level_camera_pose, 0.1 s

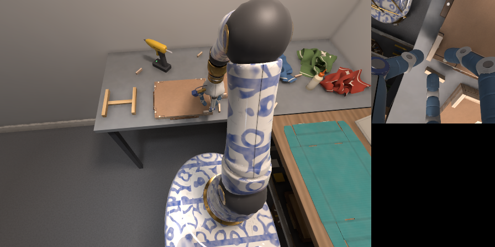R 112 630 455, -1 99 -11, 1 11 99, 33, tips 0 -22 147, 22 12 147, -23 13 148. Base. Head -6 60. Camera 703, 0 87 50, 100 0 0
R528658364499599489501511599033t500500500i500500500m500500500 B500500500 E500500

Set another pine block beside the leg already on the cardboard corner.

R531657365495600492532509594029i498499499m503499499
